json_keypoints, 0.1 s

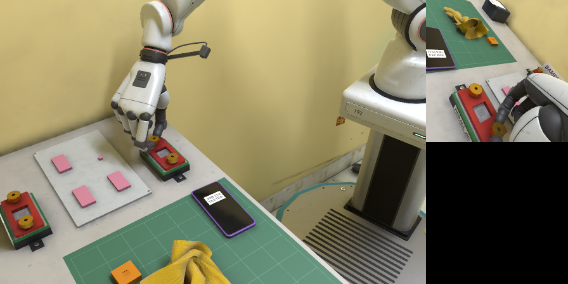R 575 -387 830, -1 0 -100, 94 33 0, 7, tips 23 46 154, 27 86 156, 9 64 90, -15 60 80, -31 60 72. Camera 1086 258 1449, -60 -53 -60, -66 75 0
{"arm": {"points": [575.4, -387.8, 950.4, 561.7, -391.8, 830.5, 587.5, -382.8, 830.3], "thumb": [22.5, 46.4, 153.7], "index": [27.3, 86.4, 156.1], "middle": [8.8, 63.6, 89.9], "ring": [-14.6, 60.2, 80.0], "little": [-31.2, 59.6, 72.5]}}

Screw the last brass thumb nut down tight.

{"arm": {"points": [573.8, -387.5, 950.9, 563.7, -388.9, 830.9, 583.4, -385.7, 830.9], "thumb": [26.8, 64.0, 145.8], "index": [29.1, 67.4, 146.3], "middle": [8.8, 63.1, 90.1], "ring": [-14.9, 60.8, 79.9], "little": [-30.4, 59.3, 72.6]}}
